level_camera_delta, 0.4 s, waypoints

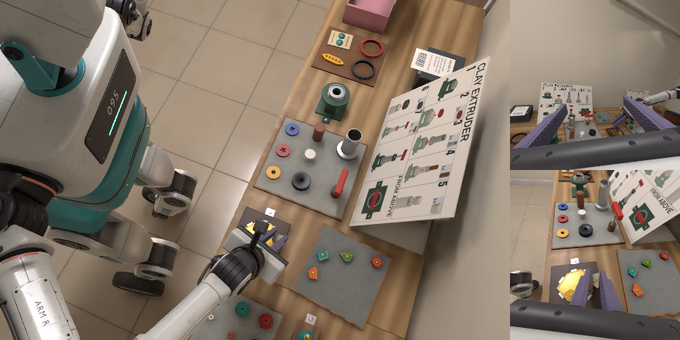R 60 951 254, 39 79 48, 78 0 -63, 21. L -80 621 709, 68 7 -73, -67 -33 -66, 128. Base. Camera 1011, 0 91 41, 100 -1 0

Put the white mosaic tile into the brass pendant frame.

R486506506500473500495 L499500501 B500500500
